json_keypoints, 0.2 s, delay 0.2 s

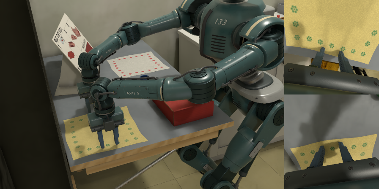R 583 -99 806, 1 0 -100, -100 2 -1, 41. L 596 132 803, 0 -1 -100, -100 3 0, 39. Base. Camera 785 1030 1488, -29 -82 -49, -93 37 -7
{"right": {"points": [582.2, -99.0, 925.6, 613.3, -99.3, 805.8, 552.8, -98.1, 805.4]}, "left": {"points": [596.1, 133.3, 923.0, 566.5, 133.0, 803.0, 625.9, 131.5, 803.1]}, "base": [0.0, 0.0, 0.000]}

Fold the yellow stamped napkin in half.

{"right": {"points": [581.7, -99.6, 913.7, 612.8, -100.0, 793.9, 552.3, -98.7, 793.5]}, "left": {"points": [595.9, 133.8, 912.6, 566.4, 133.4, 792.5, 625.8, 131.9, 792.6]}}
